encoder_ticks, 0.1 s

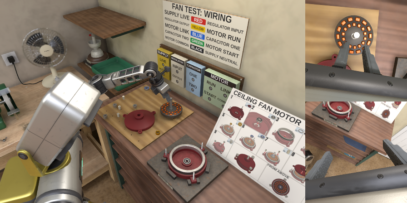R joints 102 114 -50 144 -52 68 -26, 269 -259 263, 66 46 -59, 74 -52 42, 110. L joints 87 65 -68 92 -106 92 42, 520 407 131, 36 11 -93, 32 -95 1, 29. Torso joints 360. Base. Camera 267 -515 831, 15 78 -60, 97 -24 -7
3208,3347,1482,3687,1457,2823,1748,110,3034,2792,1271,3092,843,3097,2522,29,360,0,0,2048

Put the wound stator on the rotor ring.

3208,3347,1482,3687,1457,2823,1748,110,3031,2794,1269,3083,838,3092,2517,29,360,0,0,2048
